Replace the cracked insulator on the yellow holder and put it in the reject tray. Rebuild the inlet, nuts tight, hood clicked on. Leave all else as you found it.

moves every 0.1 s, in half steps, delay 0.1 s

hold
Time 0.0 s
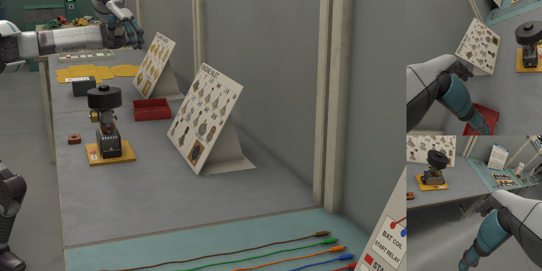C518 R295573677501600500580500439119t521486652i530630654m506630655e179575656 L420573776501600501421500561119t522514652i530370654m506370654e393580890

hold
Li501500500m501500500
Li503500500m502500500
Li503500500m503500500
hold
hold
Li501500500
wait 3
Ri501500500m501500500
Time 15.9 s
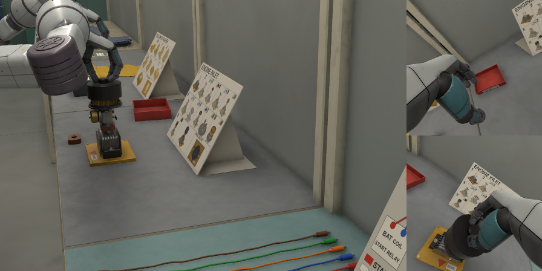C518 R415584684500600501596499527026t521537653i533582654m509584654e412554564 L386574790500600501405500470070t521487653i534397655m509397654e273574834

R518452448
R529476412
R537494387
R540512374
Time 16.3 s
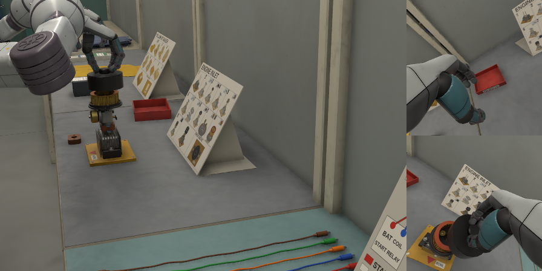C518 R419576671500600501596499527026t521537653i533582654m509584654e407551554 L386574790500600501405500470070t521487653i534397655m509397654e273574834

R540526374
R539540380e398528386
R536552385e392524396
R535560388e392524408
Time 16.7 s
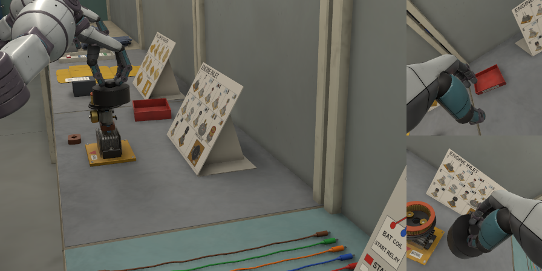C518 R427582645500600501596499528026t521537653i533582654m509584654e387557528 L386574790500600501405500470070t521487653i534397655m509397654e273574834

R535564388e390520419
R535568388e391514429
R537566389
R537568389
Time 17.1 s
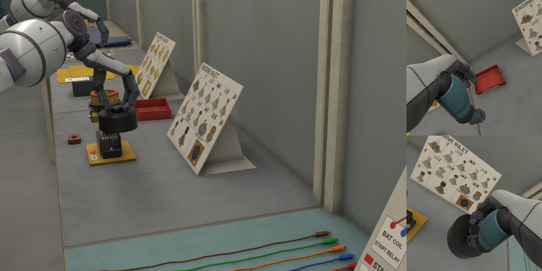C518 R435596621500600501596500528026t521537653i533582654m509584654e364562511 L386574790500600501405500470070t521487653i534397655m509397654e273574834

R536568390
R536566390
R536566390
R536566390e438496477
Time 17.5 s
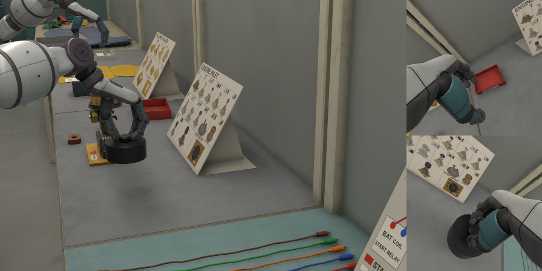C518 R443610598500600501596500528026t521537653i533582654m509584654e345561502 L386574790500600501405500470070t521487653i534397655m509397654e273574834

R534566390
R533562396
R528560410
R518562442
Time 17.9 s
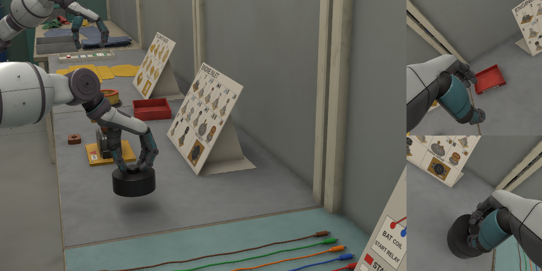C518 R450624576500600501596500527026t521537653i533582654m509584654e334559498 L386574790500600501405500470070t521487653i534397655m509397654e273574834

R509562471
R502550491
R500534500500500500500
R501516502
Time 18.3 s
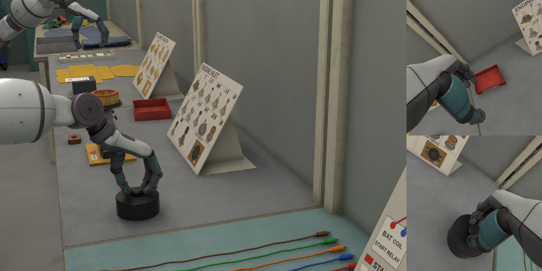C518 R452635570500600501596499527026t521537653i533582654m509584654e333559498 L386574790500600501405500470070t521487653i534397655m509397654e273574834

R500506500
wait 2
R500502500t502520494i499490497m499491497
R500500500t501507498i500497499m500497499
Rt500499500i500501500m501500500
Rm500501500
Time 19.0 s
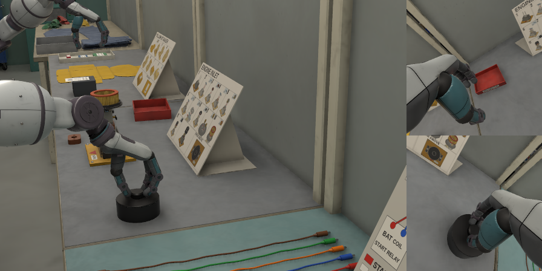C518 R452636570500600501596499527027t522536653i534582654m509584654e333559498 L386574790500600501405500470070t521487653i534397655m509397654e273574834

Ri499501500m500501500
Rt500499500m500501500
Rt500498500i500503500m500503500
R500500500t500493500i500505500m500505500
Rt500493500
Rt500493500i500502500m500501500
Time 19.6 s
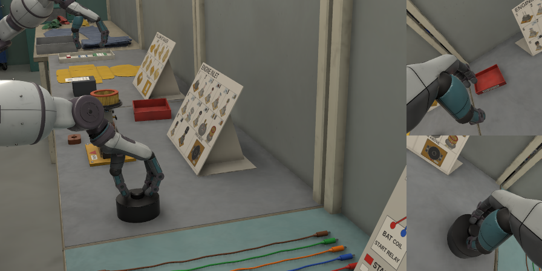C518 R452636570500600501596500527038t521531653i533587655m509590654e333559498 L386574790500600501405500470070t521487653i534397655m509397654e273574834

Rt500498500m500499500
R500498500t500498500i500502500m500501500
R500484500t500495500i500505500m500504500
R499466502t500492500i500509500m500508500
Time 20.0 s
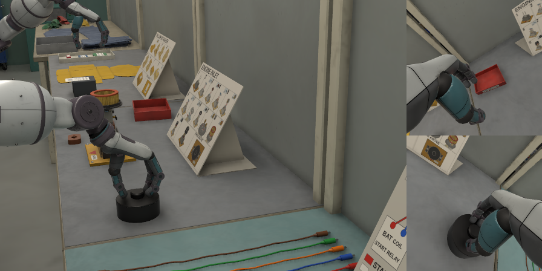C518 R452636570500600501596500527044t521526653i533589655m509591655e333559498 L386574790500600501405500470070t521487653i534397655m509397654e273574834

R495444520t500490500i500510500m500510500
R486428543t500489500i500511500m500511500e504508499
R476428576t500489500i500511500m500511500
R469434603t500489500i500511500m500511500
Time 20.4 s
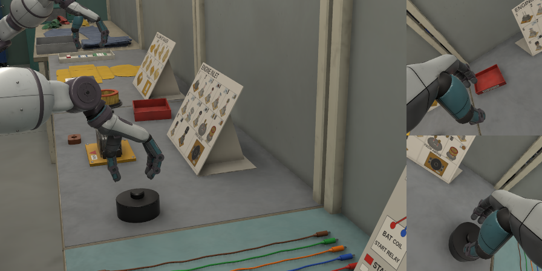C518 R450623576501600501596499527068t521514653i533602655m509603655e333559498 L386574790500600501405500470070t521487653i534397655m509397654e273574834

R464444617t500489500i500511500m500511500
R465446619t500489500i500511500m500511500
R463446619t500489500i500510500m500510500
R463444619
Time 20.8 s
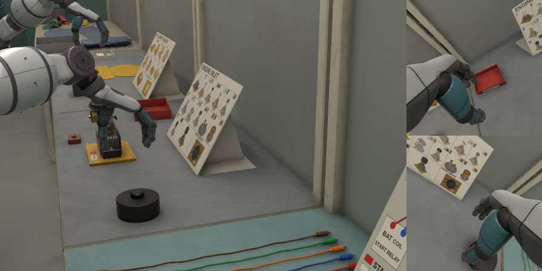C518 R443611600501600501596499527096t521500653i533617655m509617655e342561501 L386574790499600501405500470070t521487653i534397655m509397654e273574834

R462444617
R465444619
R465444619e609496563
R463446619
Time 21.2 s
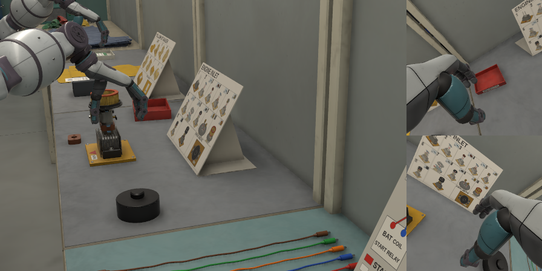C518 R434599624501600501596499527106t521495653i533621655m509621655e361563509 L386574790499600501405500470070t521487653i534397655m509397654e273574834

R463446619
R461450622
R461456622e613480611
R462464624e607476617
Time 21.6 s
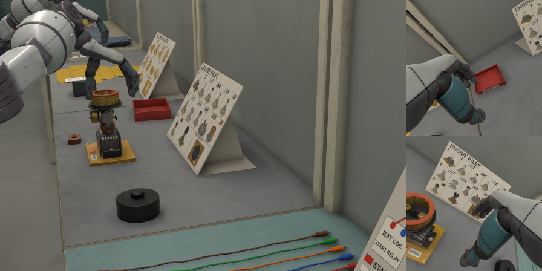C518 R426588650500600501596499527106t521495653i533621655m509621655e384561526 L386574790499600501405500470070t521487653i534397655m509397654e273574834

R462470625e599472627
R462476624e588470632
R465488606
R472500582499500498500
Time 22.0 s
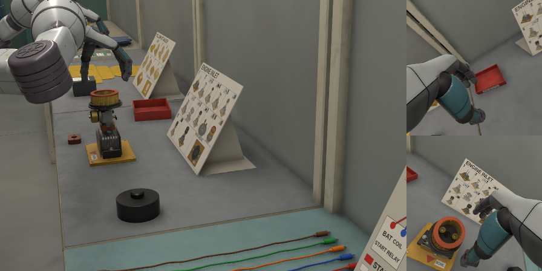C518 R418582675500600501596500527106t521495653i533621655m509621655e406555552 L386574790499600501405500470070t521487653i534397655m509397654e273574834

R483518548
R493528520
R499524502
hold
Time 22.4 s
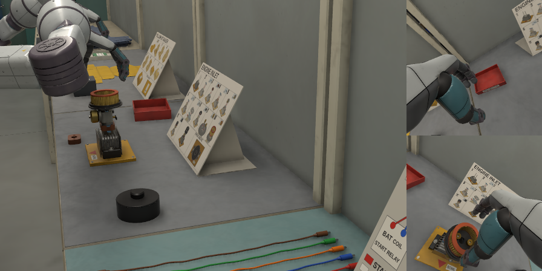C518 R415587684500600500596499527106t521495653i533621655m509621655e413555565 L386574790500600501405500470070t521487653i534397655m509397654e273573834

hold
hold
hold
hold
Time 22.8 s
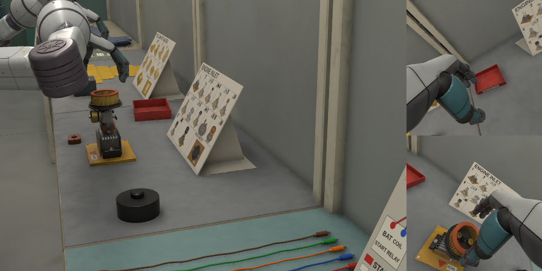C518 R415587684501600501596499527106t521495653i533621655m509621655e413556565 L386574790500600501405500470070t521487653i534397655m509397654e273573834

R499514498
R499530498
R497548497
R498558499t500502500i500499500m500499500
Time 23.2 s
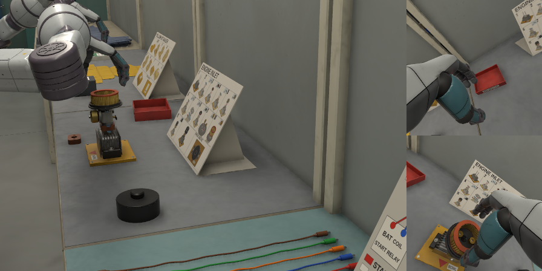C518 R415591684501600501596499527106t521495653i533621655m509621655e412557564 L386574790500600501405500470070t521487653i534397655m509397654e273573834

R498552499t500505500i500496500m500495500
R500536500i500496500
R500516500i500499500m500499500
Rt500507501i500497500m500498500
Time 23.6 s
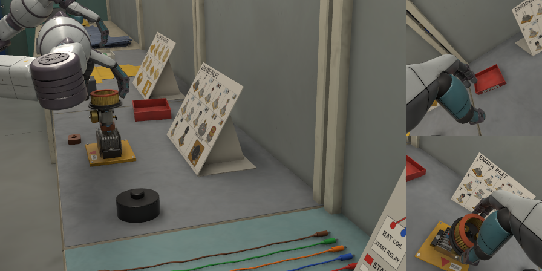C518 R415600684501600501596499527098t521499653i533617655m509617655e412563563 L386574790500600501405500470070t521487653i534397655m509397654e273573834

Rt501500500i500499500m500499500
Rt500501500
Rt500503500i500498500m500496500
Rt500507500i500494500m500493500
Rt500510500i500491500m500490500
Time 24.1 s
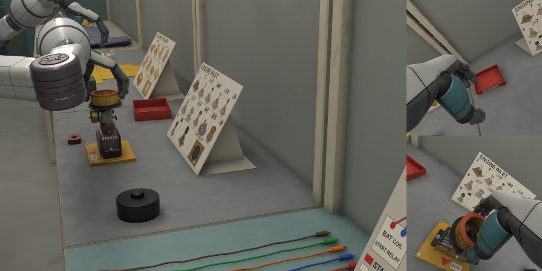C518 R415600684501600501596499527093t521502653i533616655m509616655e412563563 L386574790500600501405500470070t521487653i534397655m509397654e273573834

Rt500499500i500497500m501500500
Rt500503500i500501500m500499500
Rt500509500i500499500m500497499
Rt500513500i500497500m500495499
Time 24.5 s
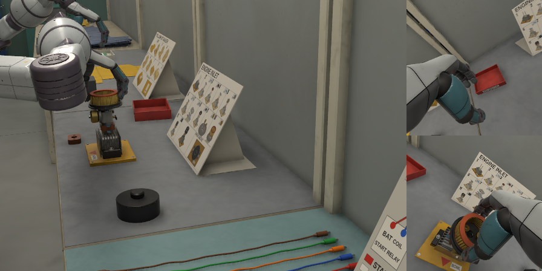C518 R415600684501600501596499527088t521504653i534611655m509612655e412563563 L386574790500600501405500470070t521487653i534397655m509397654e273573834

hold
Rt500512500i500493500m500492499
Rt501512500m500491500
hold
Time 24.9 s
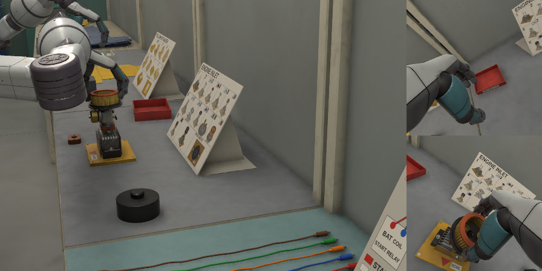C518 R415600684501600501596499527085t521506653i534611654m509612654e412563563 L386574790500600501405500470070t521487653i534397655m509397654e273573834

Rm500492500
R500498500
R500482500
R501464498
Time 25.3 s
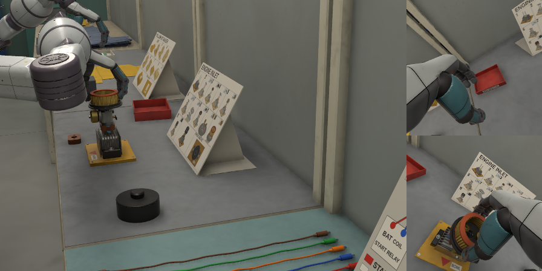C518 R415600684501600501596499527085t522506653i534611654m509611654e412563563 L386574790500600501405500470070t521487653i534397655m509397654e273573834

R507450486
R512448466e482470463
R523464430e459482422
R536488398501500502500e434500387
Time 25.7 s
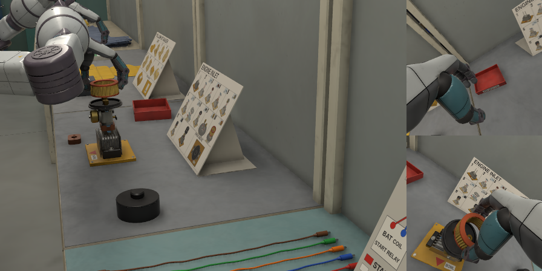C518 R416591679501600501596499527085t522506653i534611654m509611654e410559560 L386575790500600501405500470070t521487653i534397655m509397654e273574834

R541512380
R542534375
R540554382
R536568392
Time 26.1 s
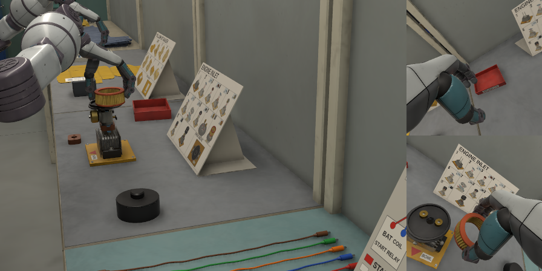C518 R425594654500600501596500527085t522506653i534611654m509611654e394561535 L386574790500600501405500470070t521487653i534397655m509397654e273574834

R535576396
R535580396
R537580393
R537580393
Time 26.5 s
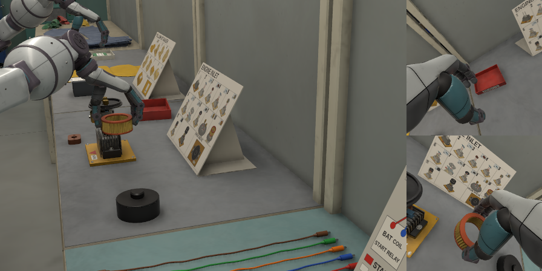C518 R433611632500600501596500528085t522506653i534611654m509611654e372566516 L386574790500600501405500470070t521487653i534397655m509397654e273574834

R537578393
R535578396
R534576400
R531574411
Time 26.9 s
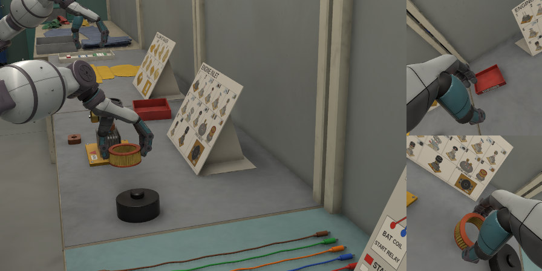C518 R440627610500600501596500527085t522506653i534611654m509611654e354565505 L386574790500600501405500470070t521487653i534397655m509397654e273574834

R519572439
R508568469
R504554493
R502536499
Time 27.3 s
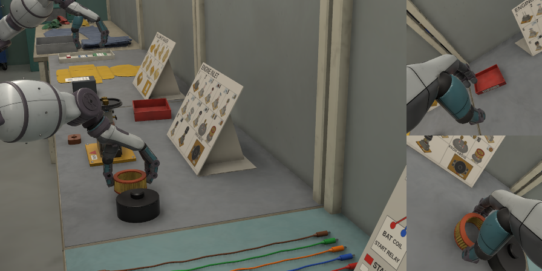C518 R444642599500600501596500527085t522506653i534611654m509611654e347564502 L386574790500600501405500470070t521487653i534397655m509397654e273574834

R501518502
hold
hold
hold
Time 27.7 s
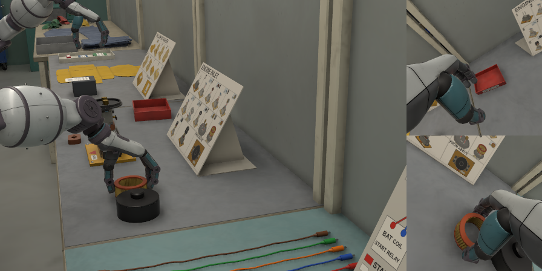C518 R444645599501600501596499527085t522506653i534610654m509611654e348565503 L385574790500600501405500470070t521487653i534397655m509397654e273574834

R500500500t501510501i499496501m500495500
Rt500503500i500499500m500498500
Rt500499500i500501500m500501500
hold
Ri500501500m500501500
Rt500499500i500501500m500501500
Rt500497500i500503500m500503500
Rt500495500i500505500m500505500
Rt500496500i500503500m500503500
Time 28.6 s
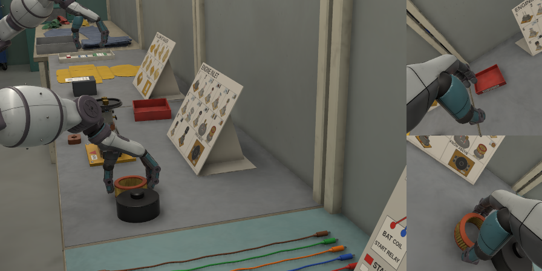C518 R444645599500600501596499527092t522502653i534614654m509615654e348565503 L386574790500600501405500470070t521487653i534397655m509397654e273574834

Rt500498500
hold
R500496500t500501500
R500488500
R500478500
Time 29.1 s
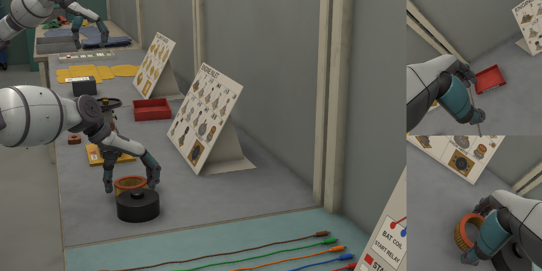C518 R444644599500600501596499527097t522499653i534616654m509617654e348565503 L386574790500600501405500470070t521487653i534397655m509397654e273574834

R501456502
R501440502
R498446501
R499464498
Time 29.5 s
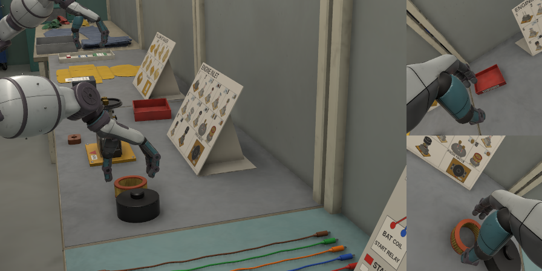C518 R444635599501600501596499527097t522500653i534616654m509617654e346564502 L386574790500600501405500470070t521487653i534397655m509397654e273574834

R502482499
hold
R500502500
hold
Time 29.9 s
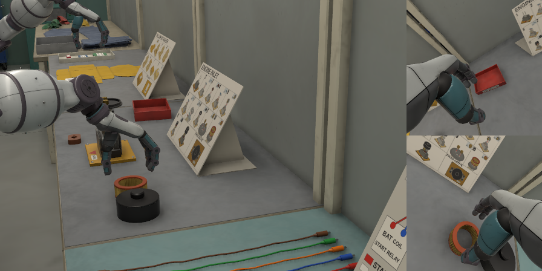C518 R444631599500600501596499527097t522500653i534616654m509617654e346563502 L386574790500600501405500470070t521487653i534397655m509397654e273574834

hold
Rt500498500i498502500m499492499
Rt500494500i494507500m498468490
Rt500490499i492511499m498450469
Rt500489499i492510499m500451452
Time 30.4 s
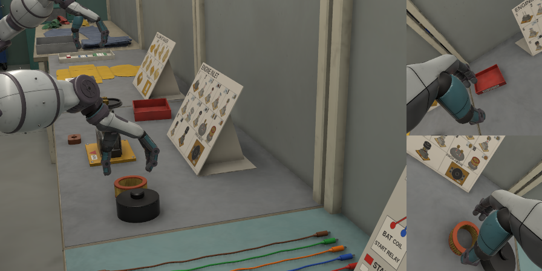C518 R444631599500600501596499527094t522497653i532619655m508604652e346563502 L386574790500600501405500470070t521487653i534397655m509397654e273574834

Ri493506499m501471452
hold
hold
Rm500499496
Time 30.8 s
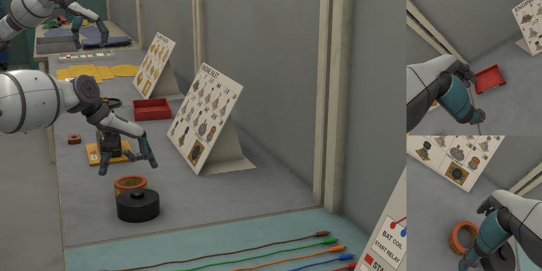C518 R444631599500600501596499527086t521487652i522630653m508555597e346563502 L386574790500600501405500470070t521487653i534397655m509397654e273574834

Rt500505501i500499500
R497496505500510500500t500508501i500496501m500500499
R495490514500526500500t500510501i500493501
R491480529500550500500t500510500i500494500
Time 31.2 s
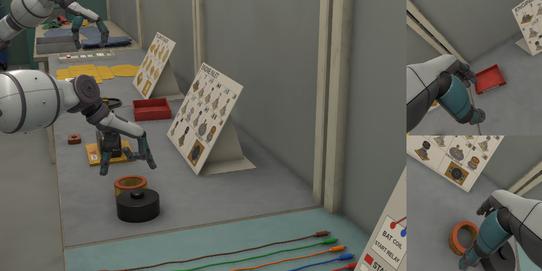C518 R444631599500600501597500525078t522491653i522624655m508554593e346563502 L386574790500600501405500470070t521487653i534397655m509397654e273574834

R488472540498570501500t499511500i499494499e577518534 Le500498500
R487466547498582499500t500511500i500494498
R487458553498596499500t500511500i500493499
R483460556496596501500t500511500i500492500
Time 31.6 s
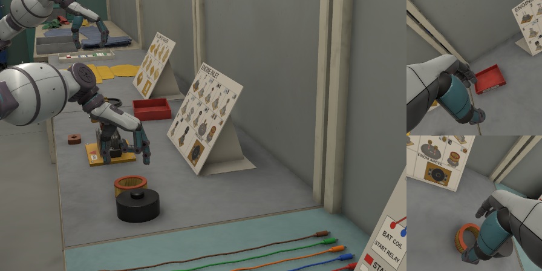C518 R442626606500600502598500481059t521505653i521613655m508554593e359566508 L386574790500600501405500470070t521487653i534397655m509397654e273574834

R486472543494572502500t500511500i500490500
R492482525494544502500t500510500i500490500e573506560
R495488514496528501500t500509500i500489500
R495490512498522501500t500509500i500489500
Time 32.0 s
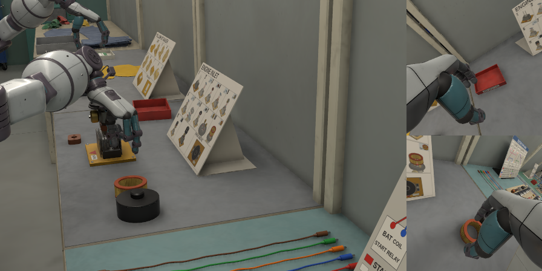C518 R439620615501600501575500434040t521518653i522602655m508554593e380570523 L386575790499600501405500470070t521487653i534397655m509397654e273574834

R493492514499522502500t500508500i501489500e532484529
R496492516499522502500t500509500i501489500e532458527
R498490515498524501500t500509500i501489500e532438529
R497492511498524501500t500499500i500498500e528438528
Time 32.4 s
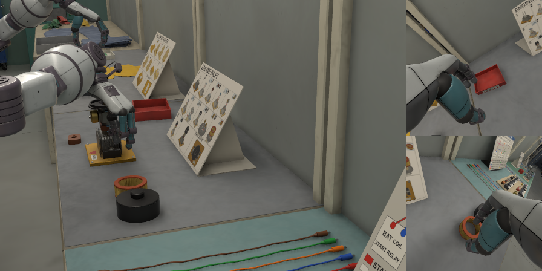C518 R438618617501600501563500422023t521528653i522588655m509554593e387566528 L386574790500600501405500470070t521487653i534397655m509397654e273574834

R497488511500524500500t501504499i501495499m500500498e526440528 Le500500500
R495490514501526502500t500501500i500498500m500501500e527442532
R493486520499536502500t500504500i500497500m500500501e533428547 Le500500500
R492478527498548501500t500503500m500500501e538416560
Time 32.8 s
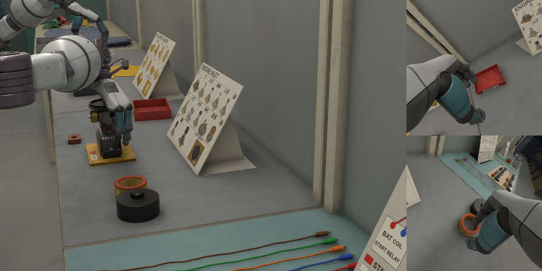C518 R437617620501600501548500412015t522533653i523582654m509554592e393554534 L385575790499600501405500470070t521487653i534397655m509397654e273574834

R491476529498554501500t500504499i500497499m500500499e535418563
R490474532498558501500t500501500i500499500m499500500e534434566
R488468542501576502500t500501500i500499500m500499500e535432578
R485462553501598502500t500504499i500496499m500500498e536444582
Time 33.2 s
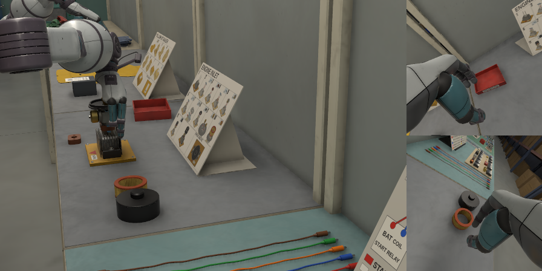C518 R435612626502600500512499401011t522536653i523580654m508555592e400538547 L386574790499600501405500470070t521487653i534397655m509397654e273574834

R481454563501612502500t500499500i500501500m501500500e531464573
R480454565501614502500t500501500i500499500e522480552
R481456563501614502500t500504499i500496499m500500499e510480532
R479458561501614504500t501510498i502491498m500499496e501484512
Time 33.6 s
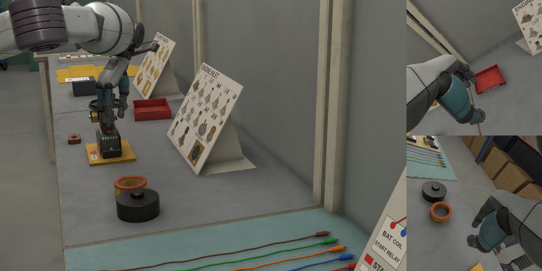C518 R431603638502600499440500420010t522537653i523579654m509554592e406529561 L386574790499600501405500470070t521487653i534397655m509397654e273574834

R479458563503614503500t500498501i500502501m499500501e494492493
R478462566504614501500i499506502e485494475
R478466568504616501500e475490461
R478468568504616501500e469490450
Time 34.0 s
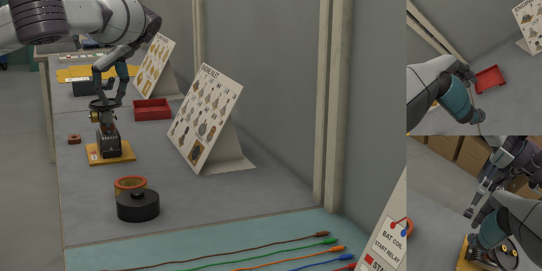C518 R427594651501600497401501489007t522539653i524578655m508554592e405525562 L386574790500600501405500470070t521487653i534397655m509397654e273573834

R476468568504616501500e460486442
R476468568506614500500e453478440
R478468566506608498500e451472445
R477470562506604498500e447458456
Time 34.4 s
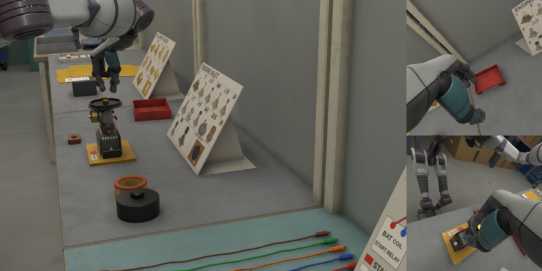C518 R422588665499600497425502567011t522536653i523580655m508554593e397520552 L386574790500600501405500470070t521487653i534397655m509397654e272573834

R479480555506592498500e456466464
R481490548507578496500e472488472
R488508534505556497500e490512478
R494524518506530498500e504530484
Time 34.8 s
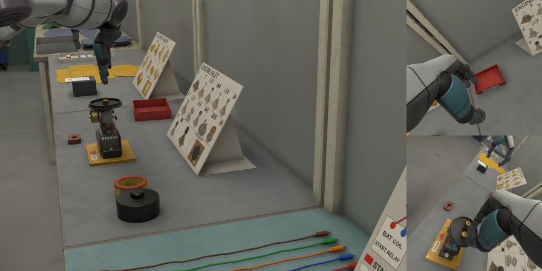C518 R418584676499600498483502599011t522536653i523580655m508554593e389513547 L385574790500600501405500470070t521487653i534397655m509397654e273573834

R498526507e507532488
R501514502504502499500e504520493
hold
hold
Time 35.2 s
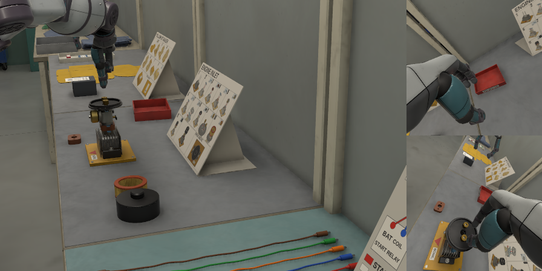C518 R417588678499600500497500600011t522536653i523580655m508554593e390517545 L386574790499600501405500470070t521487653i534397655m509397654e273573834

hold
hold
R500514500e505516497
R500528500e513536495
